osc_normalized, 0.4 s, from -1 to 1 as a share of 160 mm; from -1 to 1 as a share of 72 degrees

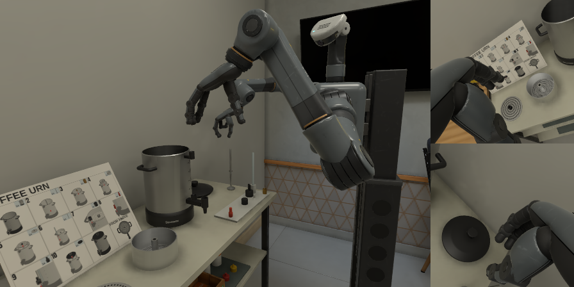R 530 -137 301, 1 0 -100, 100 -1 1, 33, tips 17 21 124, 26 71 125, 6 71 125, -13 40 67. L 342 501 457, 0 0 -100, -100 0 0, 96, tips 17 13 122, 29 -106 123, 6 -107 125, -18 -107 121. Base. Camera 116 1163 539, 33 -92 -20, -94 -33 -3

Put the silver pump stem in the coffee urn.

[-0.152, -0.367, -0.271, 0.003, 0.003, -0.007, 0.48, 0.000, 0.027, -0.006, 0.000, -0.019, -0.003, 0.000, -0.016, -0.003, 0.000, 0.000, -0.006, 0.000, 0.000, 0.000, 0.000, 0.000, 0.000, -1.00, 0.000, 0.000, 0.000, 0.000, 0.000, 0.000, 0.000, 0.000, 0.000, 0.000, 0.000, 0.000, 0.000, 0.000, 0.000]
